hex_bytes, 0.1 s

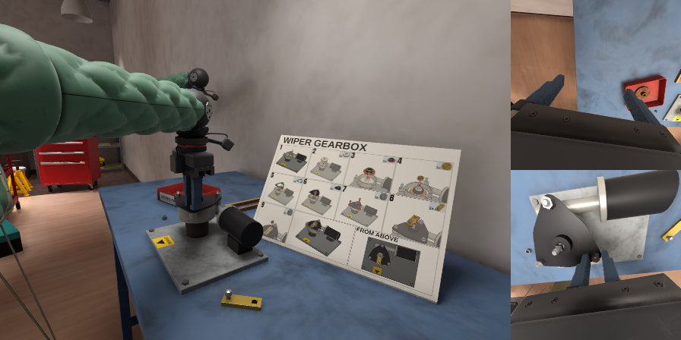R -138 204 547, 0 100 0, 66 0 -75, 22. L -259 59 1185, 0 100 0, 44 0 -90, 110. Camera 1183, 1 22 98, 100 -3 0

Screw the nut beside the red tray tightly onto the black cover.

8047FE7FD800800800ECD800800800800800800000
